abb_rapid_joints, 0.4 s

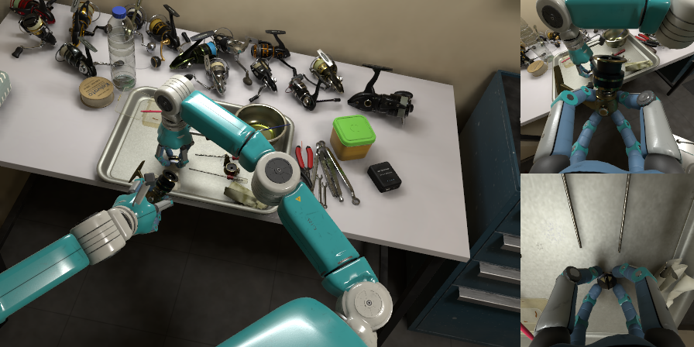R joints 118 31 -83 27 102 -100 -69, 683 -193 15, -1 -1 -100, -3 100 -1, 26, tips 0 -19 123, 19 0 123, 0 21 124, -21 0 124. L joints 134 61 -82 115 -89 38 -18, 492 -29 172, 43 -72 -54, -57 -69 46, 28, tips 0 23 123, 25 0 123, 0 -19 122, -17 0 121. Torso joints 125. Camera -105 295 1097, 45 -46 -77, -58 -80 13
T_ROB_R: MoveAbsJ [118.0,30.6,-82.7,27.5,101.7,-99.7,-69.4], vmax, fine, tool0;
T_ROB_R: g_MoveTo 26.2;
T_ROB_R: Set_thumb [0.0,-18.9,123.5];
T_ROB_R: Set_index [18.7,0.0,123.3];
T_ROB_R: Set_middle [0.0,20.7,123.8];
T_ROB_R: Set_ring [-20.8,0.0,123.7];
T_ROB_L: MoveAbsJ [134.2,60.7,-81.9,114.7,-88.9,38.4,-17.7], vmax, fine, tool0;
T_ROB_L: g_MoveTo 28.2;
T_ROB_L: Set_thumb [0.0,22.6,122.5];
T_ROB_L: Set_index [25.4,0.0,122.5];
T_ROB_L: Set_middle [0.0,-19.0,121.7];
T_ROB_L: Set_ring [-16.7,0.0,120.9];
Set_torso [124.5];

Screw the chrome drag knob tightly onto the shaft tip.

T_ROB_R: MoveAbsJ [118.1,31.1,-82.7,28.4,101.5,-99.7,-69.0], vmax, fine, tool0;
T_ROB_R: g_MoveTo 8.5;
T_ROB_R: Set_thumb [0.0,-10.4,118.9];
T_ROB_R: Set_index [4.7,0.0,116.7];
T_ROB_R: Set_middle [0.0,7.2,117.4];
T_ROB_R: Set_ring [-7.2,0.0,117.4];
T_ROB_L: MoveAbsJ [134.2,60.8,-81.9,114.7,-88.9,38.3,-17.7], vmax, fine, tool0;
T_ROB_L: g_MoveTo 12.8;
T_ROB_L: Set_thumb [1.0,4.2,113.3];
T_ROB_L: Set_index [-2.7,1.0,107.5];
T_ROB_L: Set_middle [7.0,-2.9,113.4];
T_ROB_L: Set_ring [-9.4,1.0,117.7];
